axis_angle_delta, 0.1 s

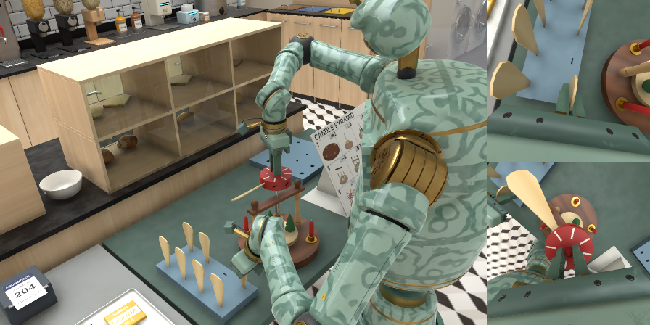R 362 -98 267, 1 1 -100, 52 -86 0, 17. L 413 120 75, 43 -24 -87, -49 -87 0, 2. Base. Camera 129 901 853, 27 -84 -48, -96 -27 -7

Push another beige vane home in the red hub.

right position: 0.0 -0.1 0.0; rotation: 0.00 0.00 -1.00 7.5; gripper: 0.0
left position: -0.1 0.0 2.5; gripper: 0.0
base: 0.0 0.0 0.0
